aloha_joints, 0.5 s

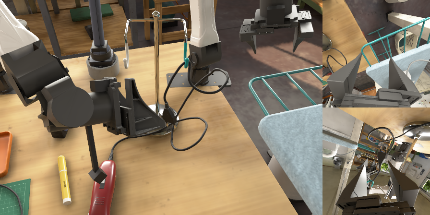R joints 40 31 83 22 22 -78, 365 145 869, -40 87 -27, -70 -48 -53, 60. L joints -24 -18 97 86 94 -46, 226 423 941, 22 17 -96, 33 91 24, 75. Camera 737 144 1288, -70 4 -71, 6 100 0
[-0.426, -0.317, 1.694, 1.493, 1.640, -0.797, 1.00, 0.704, 0.547, 1.450, 0.382, 0.381, -1.353, 0.80]

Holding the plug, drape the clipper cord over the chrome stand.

[-0.426, -0.317, 1.694, 1.493, 1.640, -0.797, 1.00, 0.669, 0.504, 1.500, 0.385, 0.381, -1.354, 0.80]
